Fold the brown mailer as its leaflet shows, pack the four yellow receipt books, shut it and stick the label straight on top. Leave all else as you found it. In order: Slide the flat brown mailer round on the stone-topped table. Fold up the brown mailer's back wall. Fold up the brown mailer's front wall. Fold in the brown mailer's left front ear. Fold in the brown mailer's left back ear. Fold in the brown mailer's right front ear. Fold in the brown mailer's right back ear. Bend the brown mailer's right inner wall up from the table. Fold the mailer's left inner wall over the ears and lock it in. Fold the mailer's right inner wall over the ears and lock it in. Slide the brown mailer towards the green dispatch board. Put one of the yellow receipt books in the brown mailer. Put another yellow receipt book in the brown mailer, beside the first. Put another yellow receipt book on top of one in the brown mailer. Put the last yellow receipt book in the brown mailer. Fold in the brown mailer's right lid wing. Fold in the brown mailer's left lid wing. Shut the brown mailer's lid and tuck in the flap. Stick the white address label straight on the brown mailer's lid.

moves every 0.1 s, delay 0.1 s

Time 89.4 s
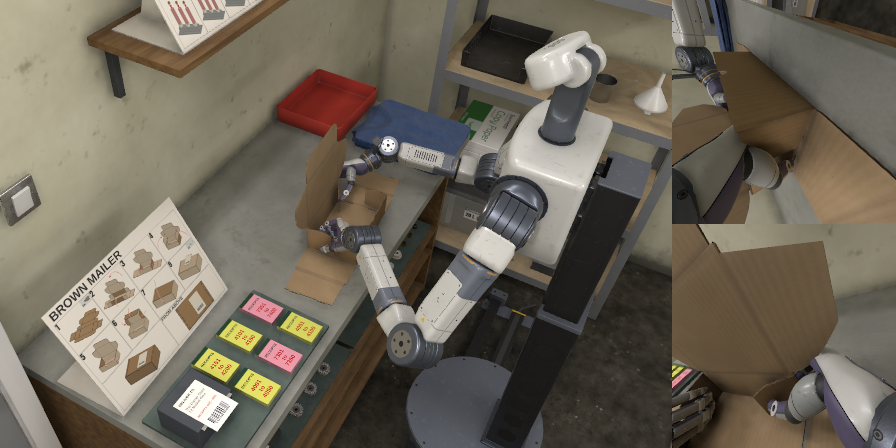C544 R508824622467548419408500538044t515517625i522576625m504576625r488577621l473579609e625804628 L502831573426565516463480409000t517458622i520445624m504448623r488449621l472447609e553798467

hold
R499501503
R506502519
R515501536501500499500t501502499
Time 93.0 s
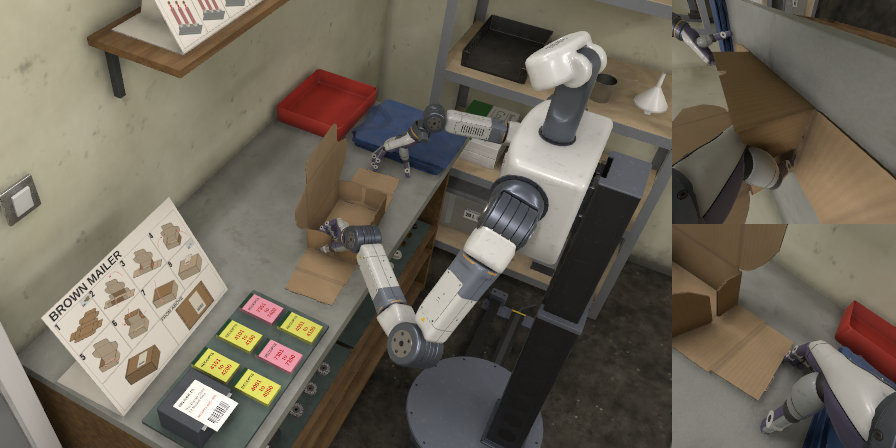C544 R556831661494596474403501525092t515493625i519600625m503600625r487601622l472600605e662788653 L502831573426565516463480409000t517458622i520445624m504448623r488449621l472447609e553798467

R498498498470499510500i505500500
R497496496470499510500
R496493493470499511500
R494491489471498511500i506499500
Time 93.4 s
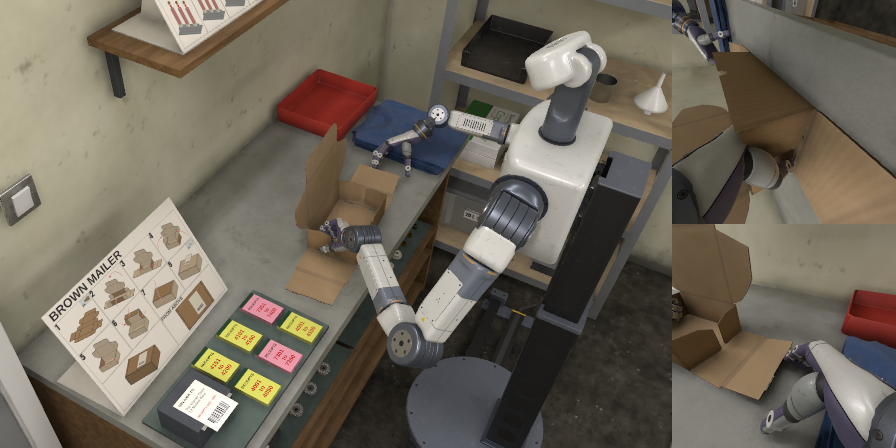C544 R555828660478574437404494527093t515493625i520601625m504600625r487601622l472600605e662791650 L502831573426565516463480409000t517458622i520445624m504448623r488449621l472447609e553798467

R493490485471498511500
R491489480476498508500
R489490474487498504500i502497501
R489493476
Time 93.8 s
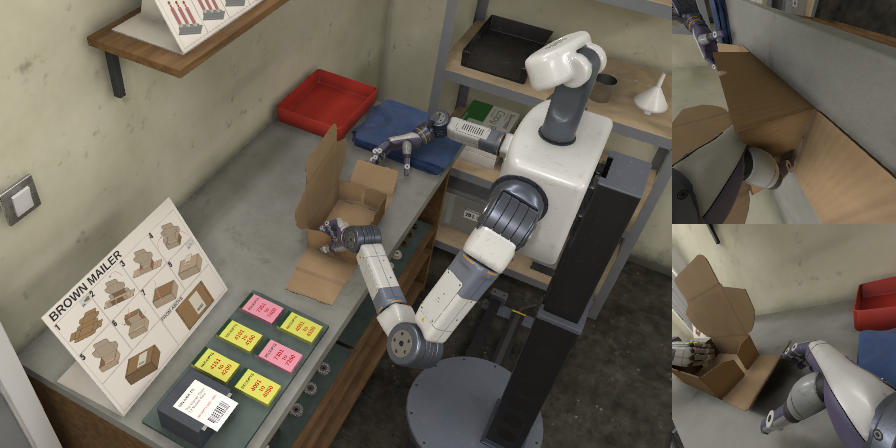C544 R553823655470550419405490529093t515493625i525603624m504600625r487601622l472600605e658796645 L502831573426565516463480409000t517458622i520445624m504448623r488449621l472447609e553798467

Ri500496502
Ri498495502
R497503497i497494502
Ri497496500
